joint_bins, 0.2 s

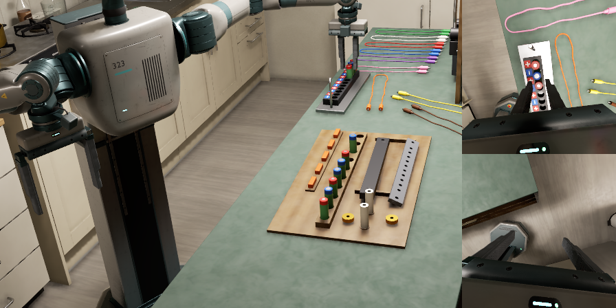R joints 125 70 -107 121 109 -98 51, 457 -392 268, 0 0 -100, 0 -100 0, 128. L joints 96 124 -96 84 -93 89 -103, 99 854 83, 0 0 -100, 89 45 0, 35. Torso joints 702. Base. Camera 1668 -799 960, -73 50 -47, 61 78 -11

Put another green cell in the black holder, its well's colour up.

127 128 128 128 127 129 128 255 127 127 141 137 128 141 136 69 129 128 128 128
